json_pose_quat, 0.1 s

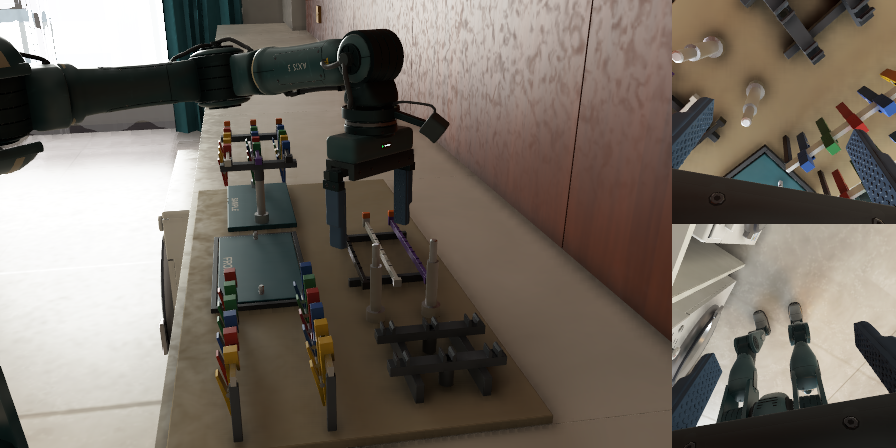R 395 -133 257, 0 0 -100, 0 -100 0, 110. L 466 464 168, 4 -4 -100, -16 -99 4, 110. Base. Camera 878 -189 481, -54 75 -37, 82 58 -2
{"right": {"position": [0.395, -0.133, 0.257], "rotation": [0.001, -1.000, 0.001, 0.000], "gripper": 0.110}, "left": {"position": [0.466, 0.464, 0.168], "rotation": [0.021, 0.996, -0.080, 0.022], "gripper": 0.110}, "base": [0.000, 0.000, 0.000]}

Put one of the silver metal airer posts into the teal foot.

{"right": {"position": [0.395, -0.133, 0.258]}, "left": {"position": [0.458, 0.493, 0.156], "rotation": [0.009, 1.000, 0.003, 0.010]}}
